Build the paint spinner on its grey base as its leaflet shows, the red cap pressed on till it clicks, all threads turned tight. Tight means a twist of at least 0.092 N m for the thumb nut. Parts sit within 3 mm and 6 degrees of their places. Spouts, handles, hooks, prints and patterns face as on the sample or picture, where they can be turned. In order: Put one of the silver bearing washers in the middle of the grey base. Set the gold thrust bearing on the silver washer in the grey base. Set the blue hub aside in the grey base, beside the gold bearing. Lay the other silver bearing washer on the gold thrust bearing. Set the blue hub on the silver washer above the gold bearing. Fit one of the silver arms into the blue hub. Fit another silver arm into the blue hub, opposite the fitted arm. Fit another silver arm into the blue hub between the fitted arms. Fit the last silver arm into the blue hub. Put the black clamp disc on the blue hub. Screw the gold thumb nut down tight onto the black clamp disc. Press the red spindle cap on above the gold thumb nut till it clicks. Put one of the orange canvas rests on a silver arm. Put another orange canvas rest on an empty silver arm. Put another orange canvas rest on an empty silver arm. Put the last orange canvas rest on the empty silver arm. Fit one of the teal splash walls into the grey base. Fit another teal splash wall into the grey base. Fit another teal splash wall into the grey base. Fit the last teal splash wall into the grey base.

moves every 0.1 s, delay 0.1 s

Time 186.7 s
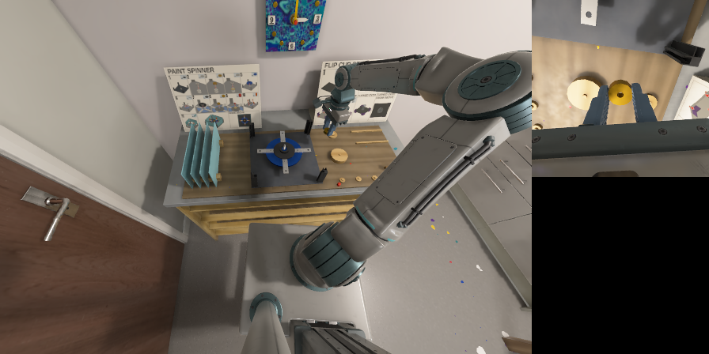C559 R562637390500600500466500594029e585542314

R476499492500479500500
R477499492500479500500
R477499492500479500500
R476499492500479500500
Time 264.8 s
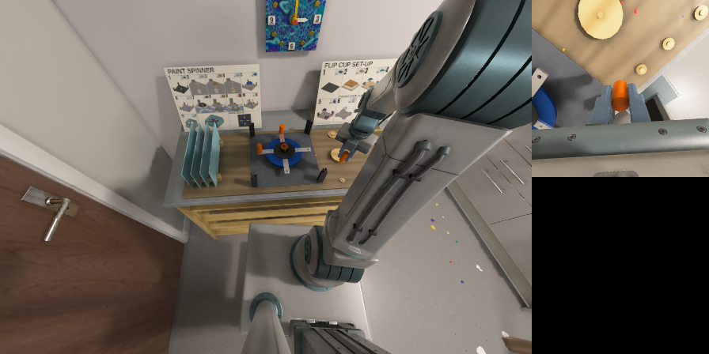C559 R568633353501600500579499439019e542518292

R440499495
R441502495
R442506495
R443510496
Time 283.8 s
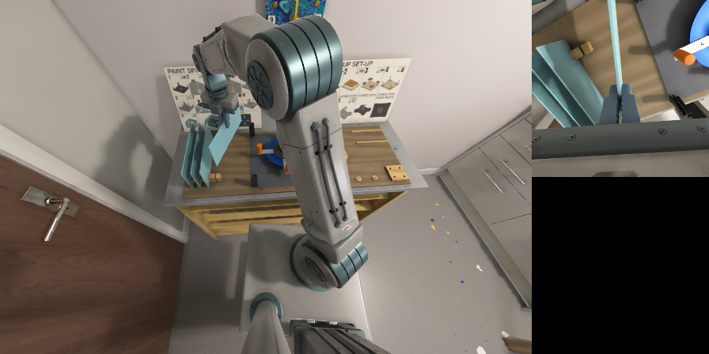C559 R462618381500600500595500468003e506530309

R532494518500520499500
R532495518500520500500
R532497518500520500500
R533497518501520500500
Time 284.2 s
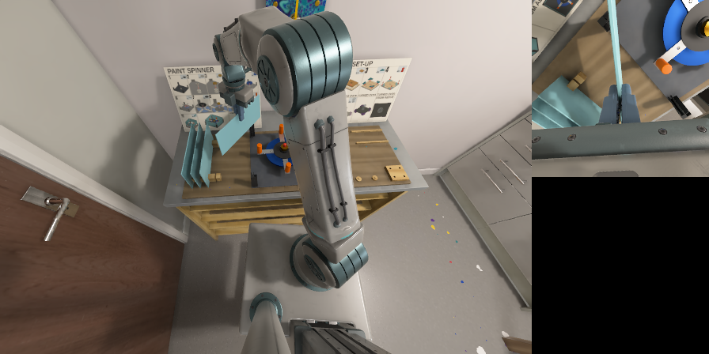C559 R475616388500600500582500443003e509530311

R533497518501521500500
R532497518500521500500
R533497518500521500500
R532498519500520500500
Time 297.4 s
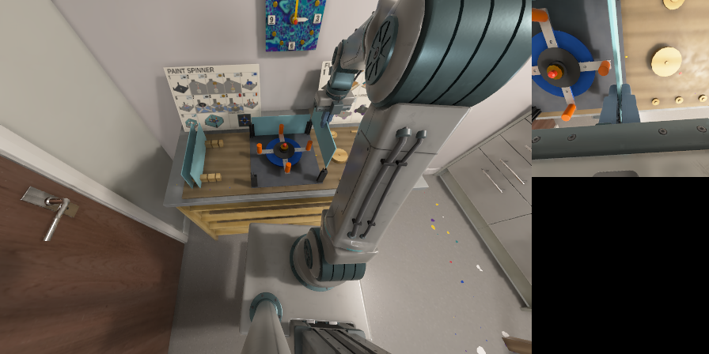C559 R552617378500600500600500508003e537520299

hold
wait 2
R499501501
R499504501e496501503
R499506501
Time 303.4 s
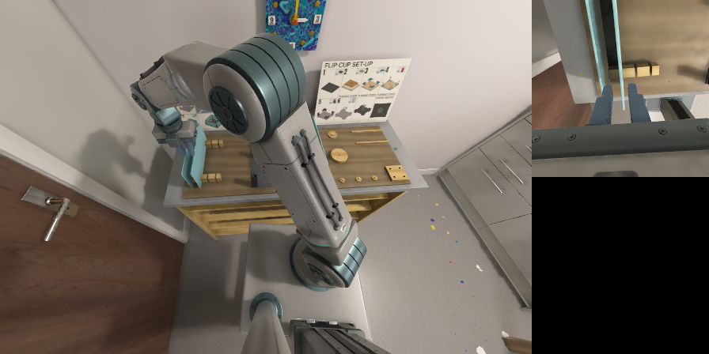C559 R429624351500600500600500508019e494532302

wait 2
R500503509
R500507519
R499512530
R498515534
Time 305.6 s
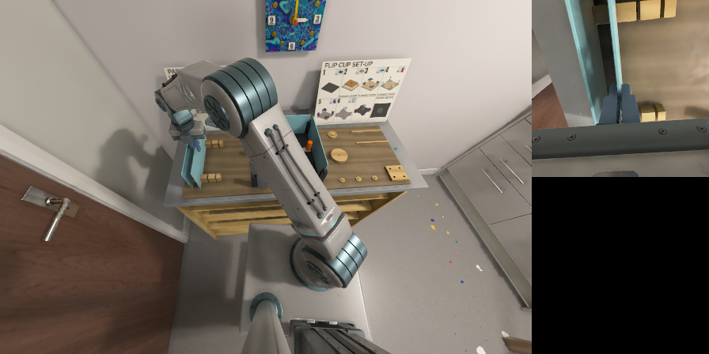C559 R428641369500600501600500508003e487544315

R500498500
R500490500
R501480500
R503470499500499500500
R506466498500497500500
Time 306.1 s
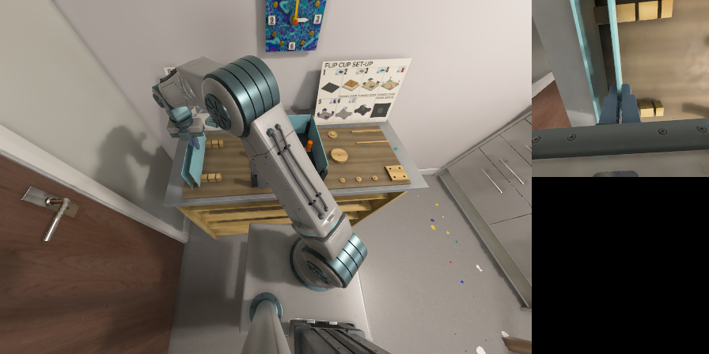C559 R428636369500600500600500508003e488543315

R519465494500491500500
R531467490500485500500
R540472488500481500500
R542478487500480500500
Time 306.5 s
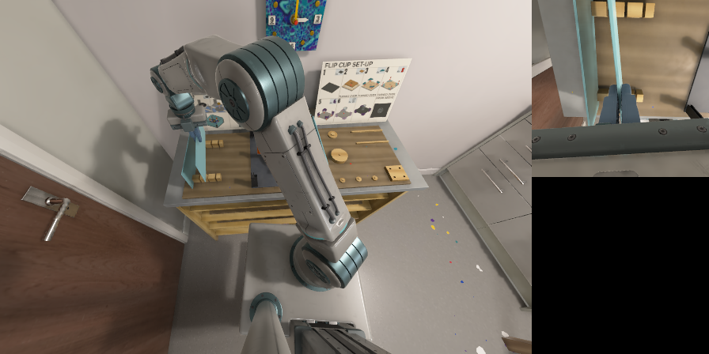C559 R436623366500600501597500522003e495535310

R542485487500479499500
R542489487500479499500
R542493487499480500500
R542496487499480500500
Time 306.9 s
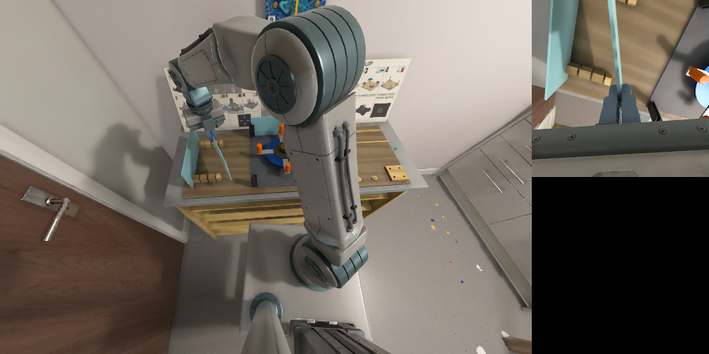C559 R453617361500600501587500550003e508526303

R543498487500480500500
R542498487500479499500
R542499487500480499500
R542499487500480500500
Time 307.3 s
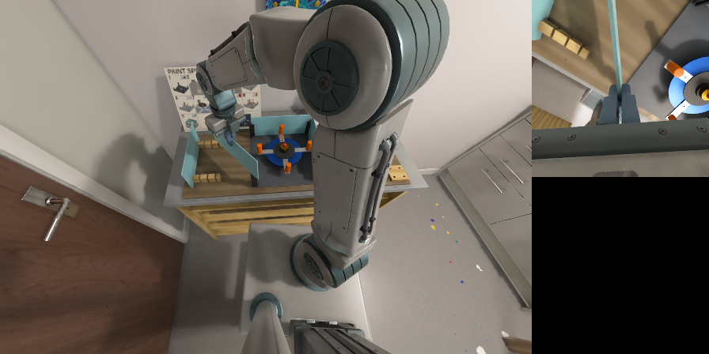C559 R470616356500600500569500572003e519520295

R542499487500480500500
R542498487500479500500
R542499487500479499500
R542499487500479500500
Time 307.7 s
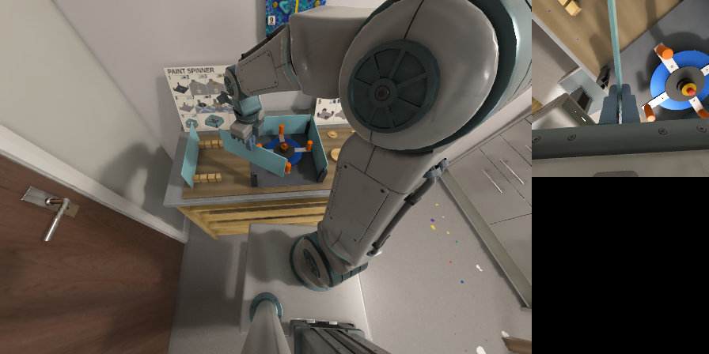C559 R487616351499600500546500589003e527517286

R542499487500480500500
R542499487500480500500
R542500487500480499500
R540500488500480499500
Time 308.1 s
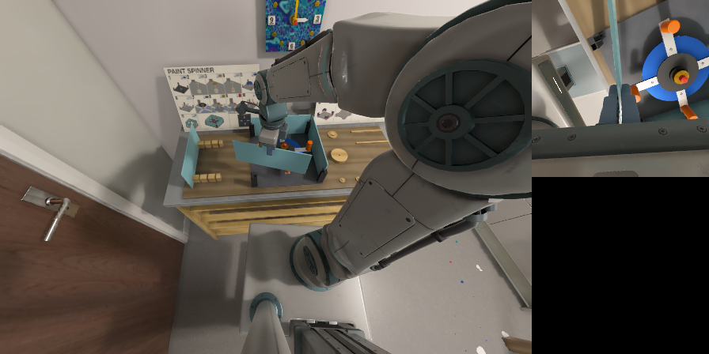C559 R504616346499600500520500598003e533515275

R535501489500482499500
R530501491499485500500
R522502493499490500500
R514502496500493500500
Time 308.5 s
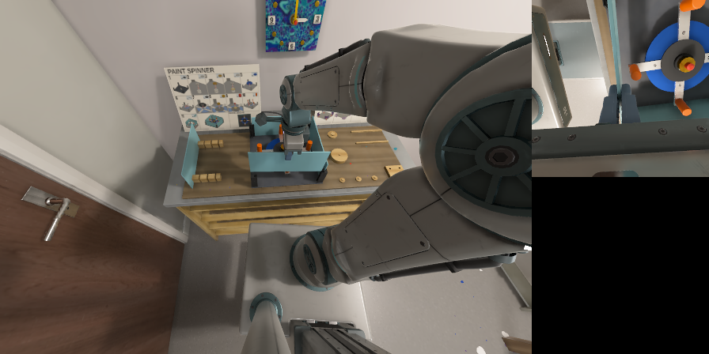C559 R517617342499600500496500600003e537514268

R507501498
R502500499
hold
hold
hold
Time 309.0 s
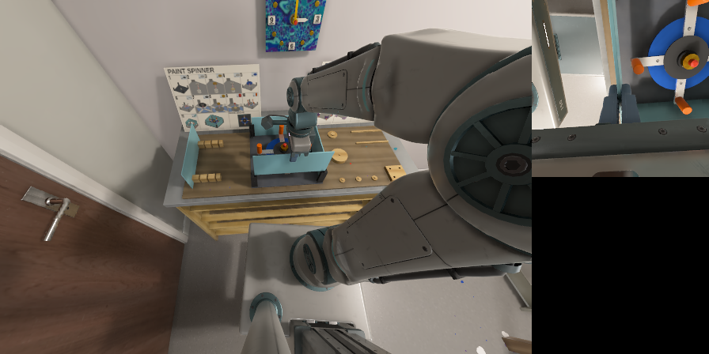C559 R520617341500600500492500600003e537514266

R500502500
R500504500
R500506500
R500506500
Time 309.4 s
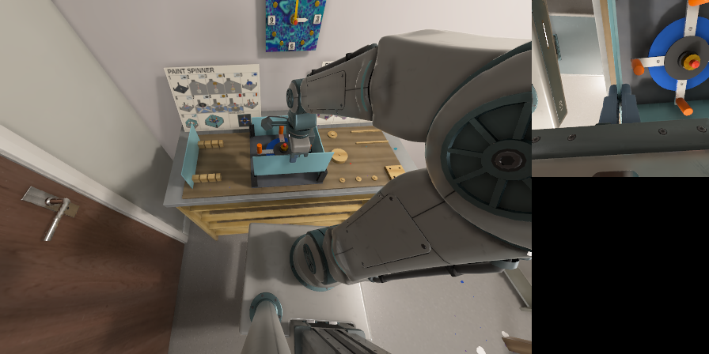C559 R520619341500600500492500600003e537514267

R500506500
R500505500
R500503500
hold
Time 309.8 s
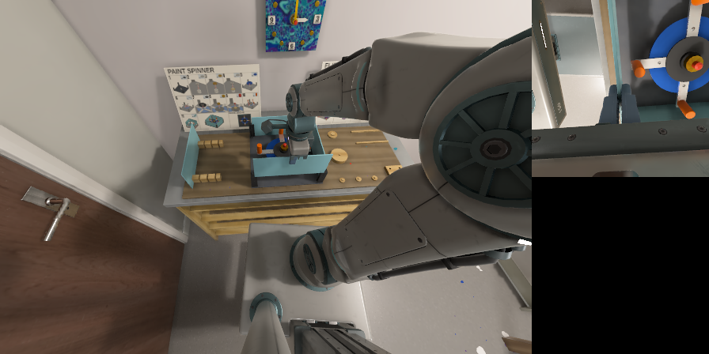C559 R520621341500600500492500600003e537514268

hold
hold
R500512500
R500525500
R500535500
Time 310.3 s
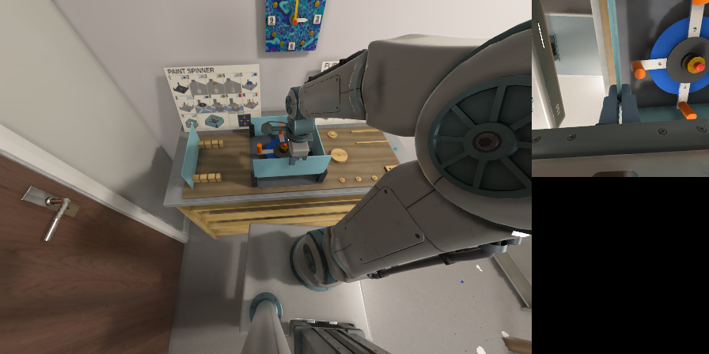C559 R520624341500600500492500600003e536514270

R500536500
R500529500
R500520500
R500509500
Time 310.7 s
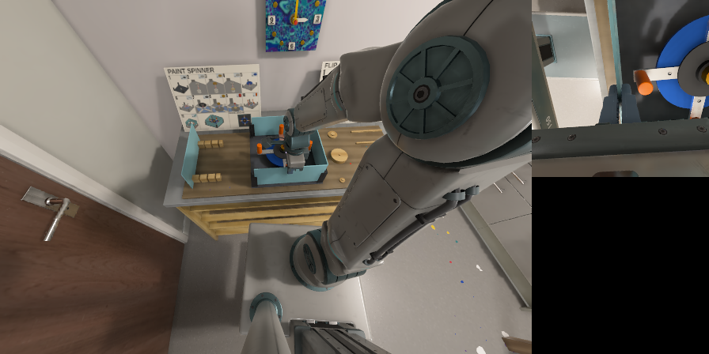C559 R520637341500600500492500600004e534515280

hold
R500500500
hold
hold
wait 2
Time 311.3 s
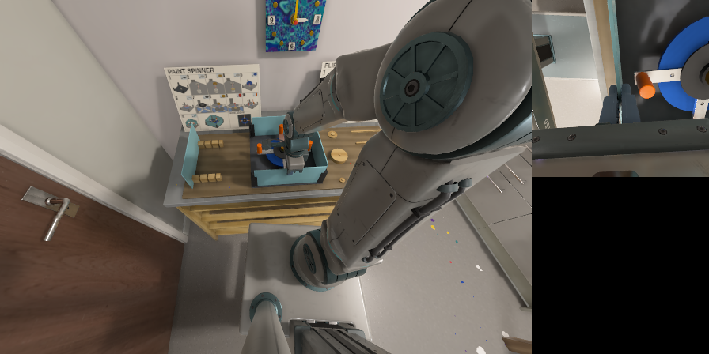C559 R520639341500600500492500600003e533516282

R500501501
hold
hold
hold
R500502501500500500516
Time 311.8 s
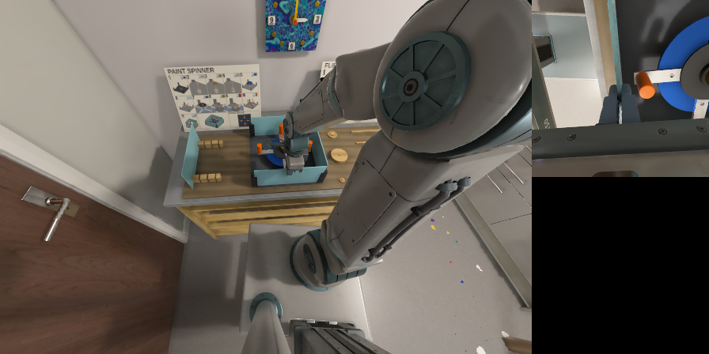C559 R520639341500600500492500600003e533516282

hold
hold
hold
R501494499
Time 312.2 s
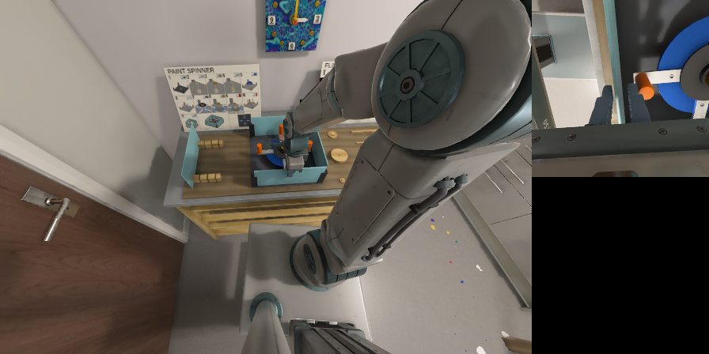C559 R520639341500600500492500600019e533516283

R500486500
R497477500501501500500
R491472501500504500500
R481472502500509500500
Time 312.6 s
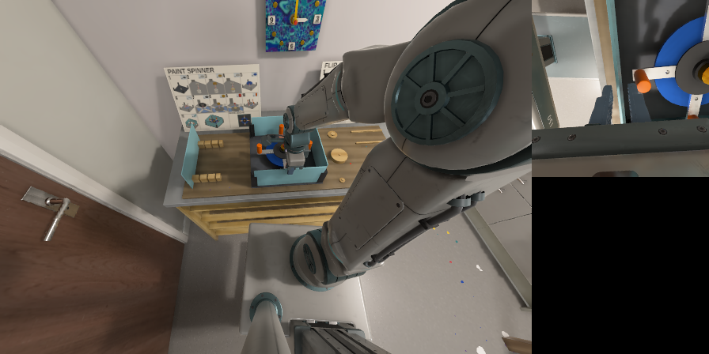C559 R519633341500600501493499600019e534515279

R469476503500514500500
R460483504500518500500
R456489504500520500500
R456495504499520500500
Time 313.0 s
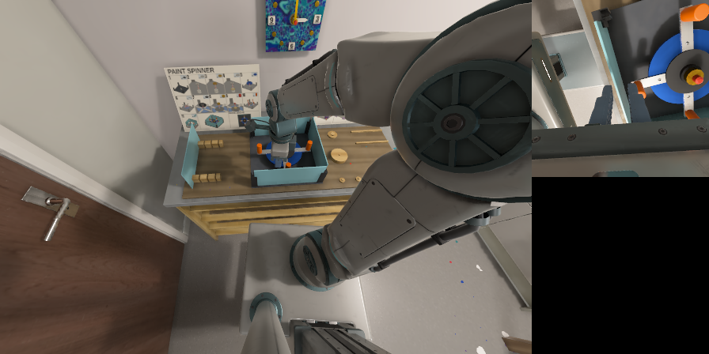C559 R506624343500600501513499599019e534515275

R456498504499520500500
R456499504500520500500
R456500505500521500500
R456500504500521501500
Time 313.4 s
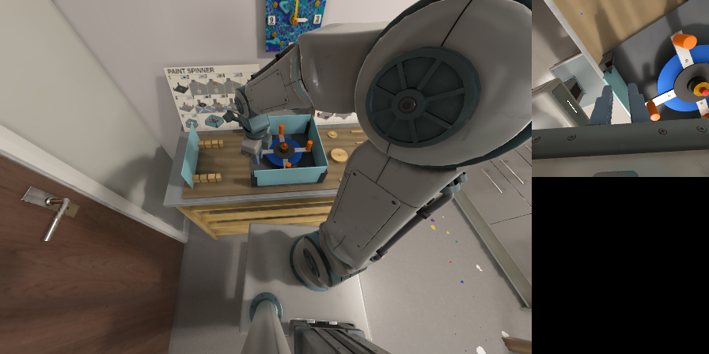C559 R488623344501600500540500592019e529516281

R456500505500521501500
R456500504500520500500
R457500504500520500500
R456501504500520500500
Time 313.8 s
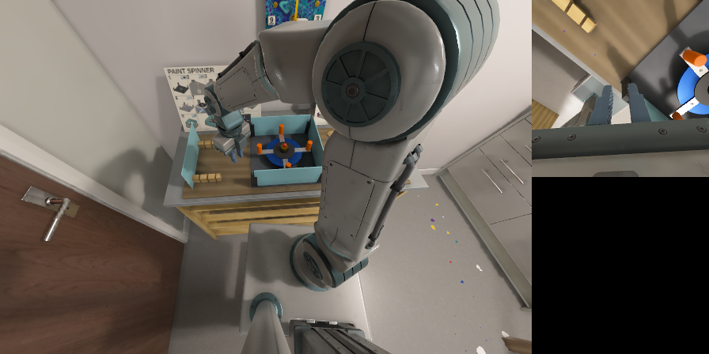C559 R471623346501600500564500577019e523518290

R456500504501520501500
R456500504500520501500
R457500505500520501500
R457500505500521500500e471514511
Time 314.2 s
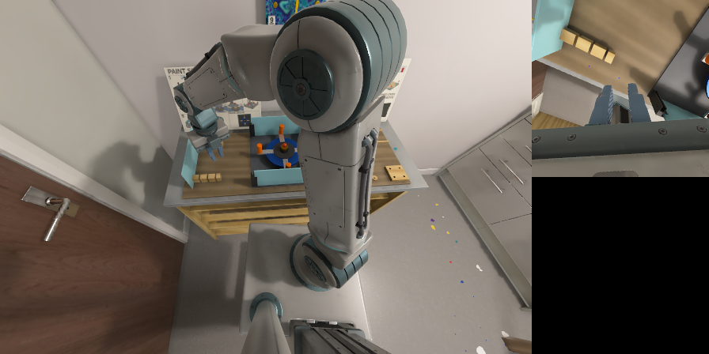C559 R453623347500600500583500556019e514522297

R456500504500521500500
R456500503500520500500
R457501505501519500500
R461501504501518500500
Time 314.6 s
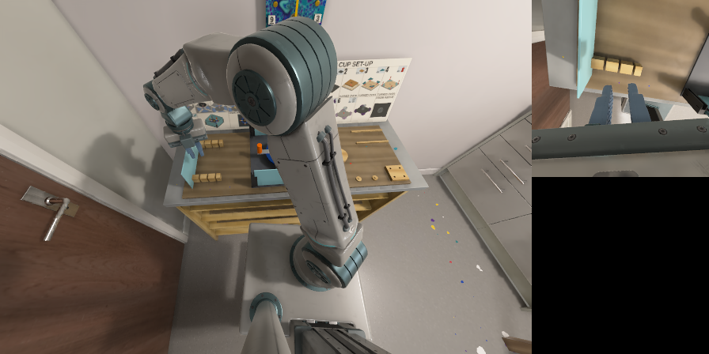C559 R436623349501600500595500531019e502528301

R466502503500516501500
R474501502500512501500
R483502502500508501500
R489501501500505500500
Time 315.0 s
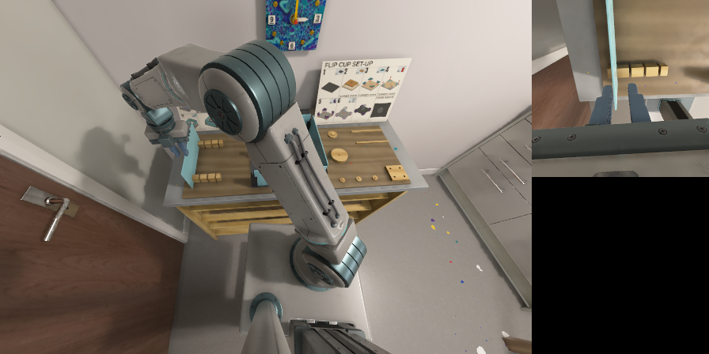C559 R423624350500600500599500511019e492534304

hold
hold
hold
hold
hold
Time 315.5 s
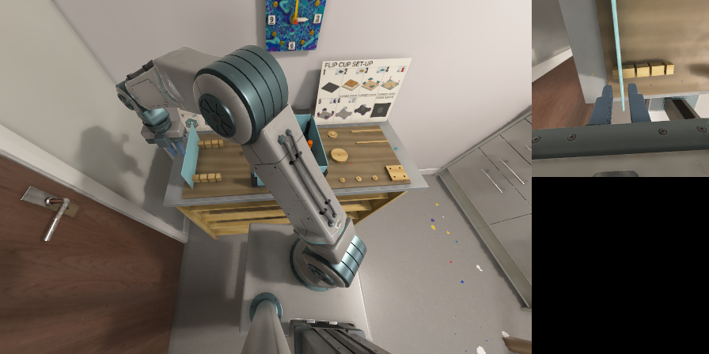C559 R421624351500600500600500508019e490535304

hold
hold
R501499499
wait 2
R500500500
hold
R500501502
R500504509
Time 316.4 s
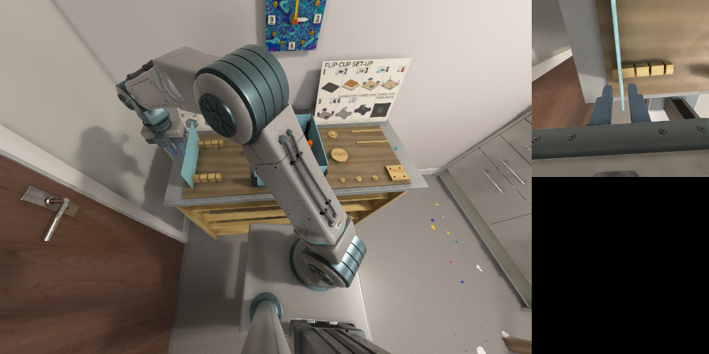C559 R421624350500600500600500508019e490535304

R499507518
R498511528
R498514534
R498516534
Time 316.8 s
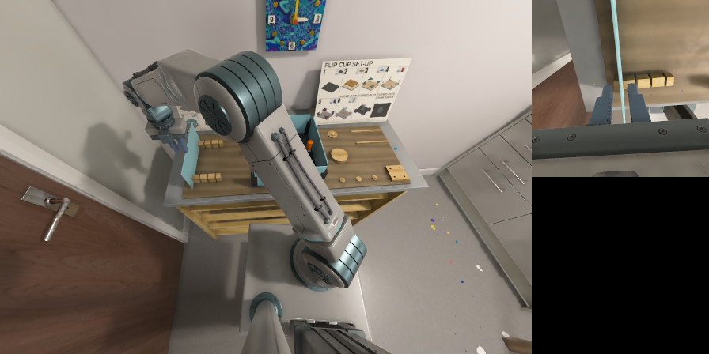C559 R421627358501600500600499508019e488538308

R498517530
R499520519
R499522508
R500521501
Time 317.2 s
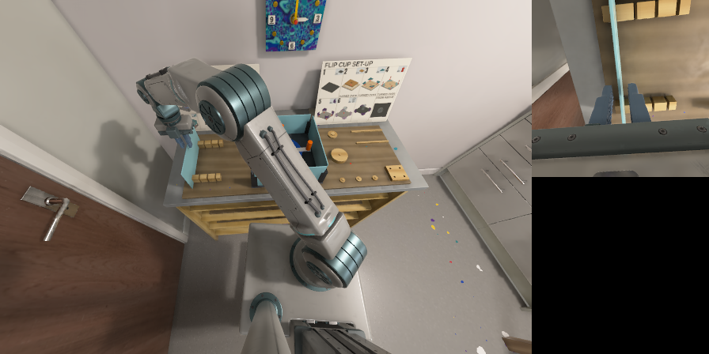C559 R420635368501600500600499508019e484546315

R500517500501500501500
R500510500
hold
hold
